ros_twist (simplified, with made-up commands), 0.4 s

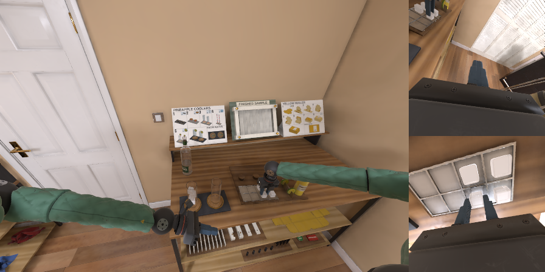R 607 -522 43, 0 0 -100, -15 -99 0, 29. L 405 -124 192, -23 -91 -35, -94 12 31, 0. Base. Camera 151 -25 802, 83 -19 -52, -22 -97 0

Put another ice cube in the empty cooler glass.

right_twist: {linear: {x: 0.001, y: 0.001, z: 0.017}, angular: {x: 0.00, y: 0.00, z: 0.00}}
right_gripper: {position: 0.018}
left_twist: {linear: {x: 0.000, y: 0.000, z: 0.000}, angular: {x: 0.00, y: 0.00, z: 0.00}}
left_gripper: {position: 0.000}
cmd_vel: {linear: {x: 0.000, y: 0.000}, angular: {z: 0.000}}
